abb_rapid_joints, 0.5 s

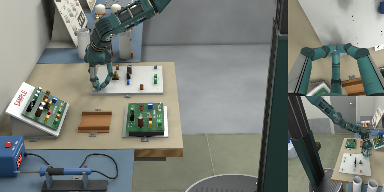R joints -17 35 30 -45 -51 -96, 556 81 21, 0 0 -100, -75 67 0, 7, tips 0 -12 151, 10 6 152, -11 6 152. Torso joints 833. Base. Camera 115 1656 749, 15 -89 -43, -99 -16 -2
MoveAbsJ [-16.9,34.5,29.8,-45.1,-51.0,-96.2], vmax, fine, tool0;
g_MoveTo 7.2;
Set_thumb [0.0,-12.0,151.4];
Set_index [9.7,5.6,151.8];
Set_middle [-10.9,6.3,151.6];
Set_torso [833.0];
Set_base [0.0,0.0,0.0];

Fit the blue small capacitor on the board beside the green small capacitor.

MoveAbsJ [-18.7,29.3,49.5,-40.5,-67.7,-99.1], vmax, fine, tool0;
g_MoveTo 0.0;
Set_thumb [0.0,-3.1,147.4];
Set_index [-2.2,-1.4,144.7];
Set_middle [1.2,-1.2,144.5];
